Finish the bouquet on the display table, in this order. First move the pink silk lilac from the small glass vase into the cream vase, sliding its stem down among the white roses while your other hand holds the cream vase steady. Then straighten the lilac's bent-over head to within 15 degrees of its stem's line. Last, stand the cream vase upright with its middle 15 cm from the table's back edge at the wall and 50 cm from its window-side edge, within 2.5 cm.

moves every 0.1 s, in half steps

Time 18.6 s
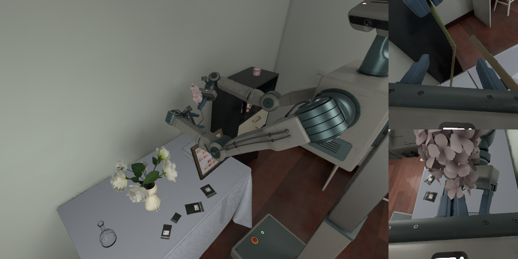C536 R506644500455556430421512560003e603621484 L509669507575544549534539414079e531644413

L435442432500492500500
L436426406500484498500
L451420380500476498500
L478424362502468496500
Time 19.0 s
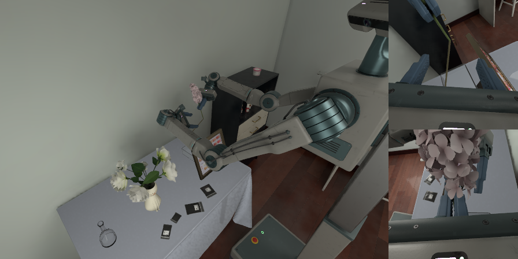C536 R506644500455556430421512560003e604622484 L499659492571543556542538418079e526647402

L503438349501464492500
R506496497 L526456341499462490500
L537476335499464488500
L543494335497468486500
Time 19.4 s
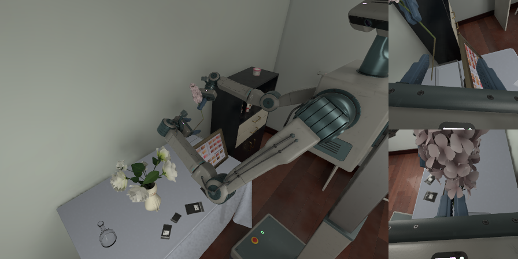C536 R506644500455556430421512560003e604622484 L501653468559541569560536428079e525656369

L541514335496470484500
L537532337496474482500
L530548340496476482500
L522562345498478482500
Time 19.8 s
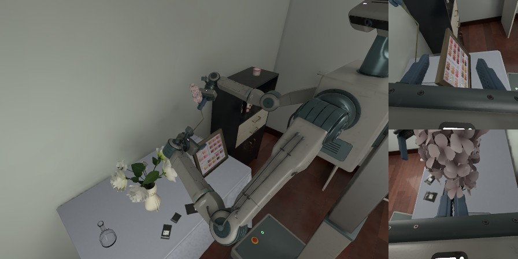C536 R506644500455556430421512560003e604621484 L506658443552538577572529437079e527650329

L509574350498478482500
L497584356498478482500
L482590361498478482500
L468596367498476482500
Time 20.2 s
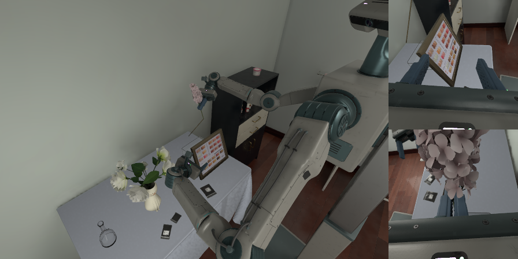C536 R506643500455556430421512560003e604621484 L505672420546533582582520446079e528633303

L453600372500474482500
L439602378502472482500
L424602387504468483500
L409600397506464483500
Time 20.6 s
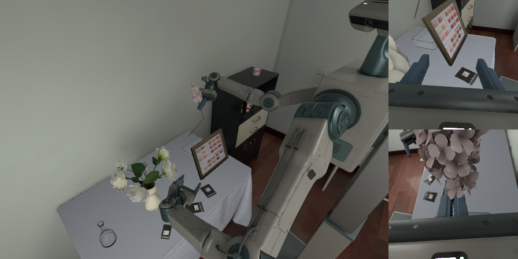C536 R506644500455556430421512560003e604621484 L494688401535528589591512460079e532629296

L394596408507458485500
L377590420509452485500
L361582438510446485500
L347574456511442487500
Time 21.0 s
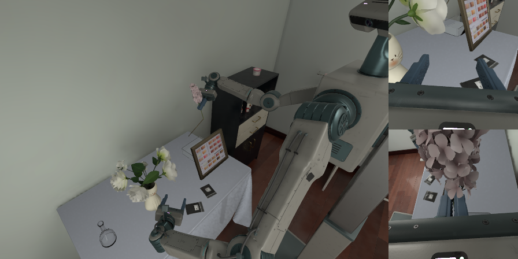C536 R506644500455556430421512560003e604621484 L474702389514522597599506485079e535638302

L345560478511440489500
L354546503509444491500
L380530522507452493500
L411518535506464495500
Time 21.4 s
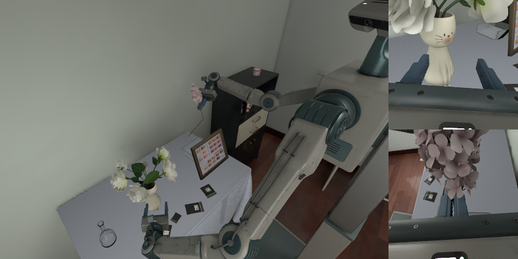C536 R506644500455556430421512560003e604621484 L452710388487517598599501513079e532647316

L445508532504476498500
L470500523
hold
hold
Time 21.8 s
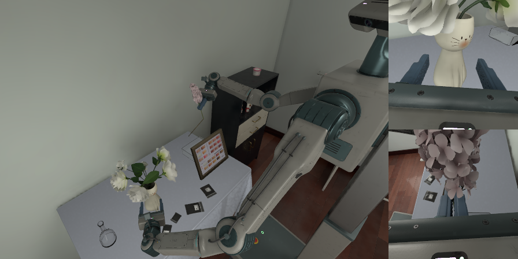C536 R506644500455556430421512560003e604621484 L447711392479515597598500521079e531650322

hold
hold
L497500514
L495504531
L489508549
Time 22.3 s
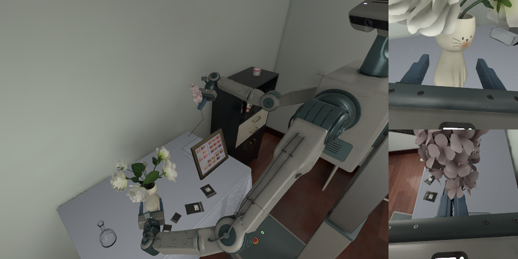C536 R506644500455556430421512560003e604621484 L446712394479516597598500521079e530651324

L486510562
L487510568
L487508570
L490506563
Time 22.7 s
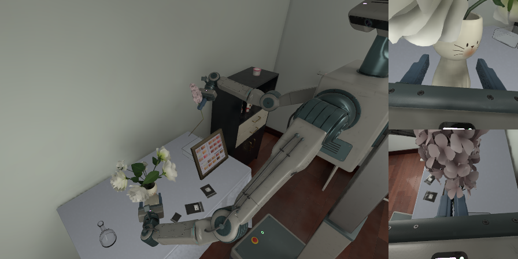C536 R506644500455556430421512560003e604621484 L444714403479515597598500521079e528653334

L492504555
L496502537
hold
hold
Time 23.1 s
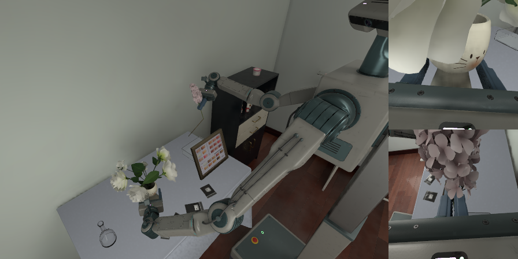C536 R506644500455556430421512560003e604621484 L442715411479515597598500521079e526654340

hold
hold
L504496500500500500460
L504496500500500500460
L502496500500500500460
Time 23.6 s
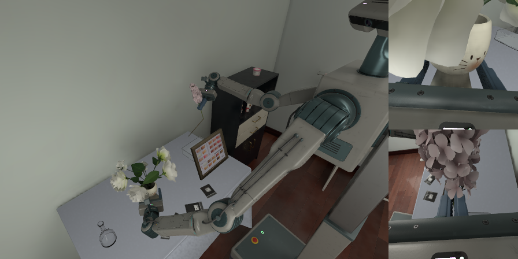C536 R506644500455556430421512560003e604621484 L442715411479516597598500521068e526654341

hold
L502494500500500500460
L504494500500500500490
L504494500500500500490
L504494500500500500490
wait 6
L504494498
hold
hold
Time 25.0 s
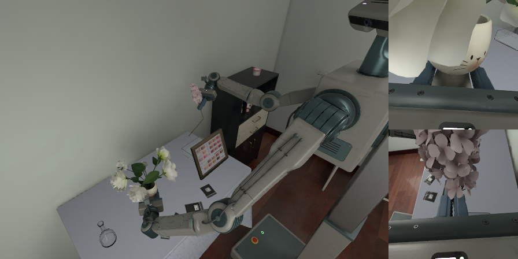C536 R506644500455556430421512560003e604621484 L442715411479516597598500521053e526654341

R507484511498506500500 L505484506500502500500
R513470525496512498500 L508476515
R519448548492524497500 L511460529500506500500
R527430566489534495500 L517448545500508502500
